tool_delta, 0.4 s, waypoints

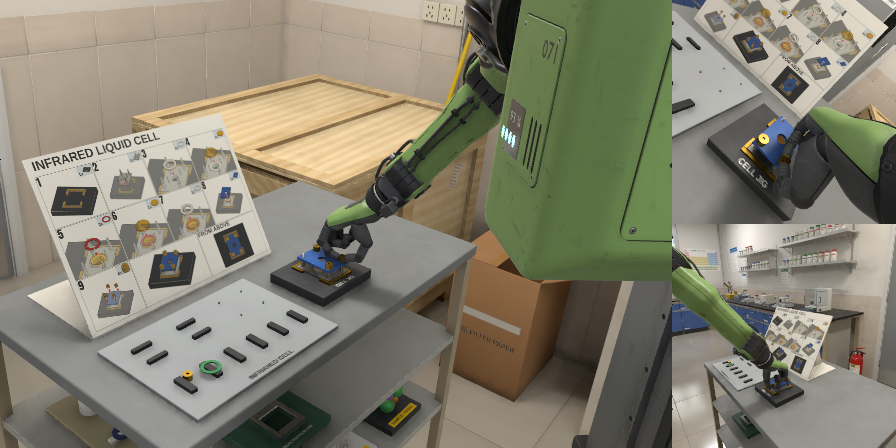R 55 613 1144, 0 100 0, -91 0 42, 2, tips 17 34 106, 19 59 108, 6 45 69, -10 41 62. Base. Camera 658, 3 42 91, 100 -7 0

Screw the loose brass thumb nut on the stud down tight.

R500500500500500500504t499497499i502505499m500500499r500500500
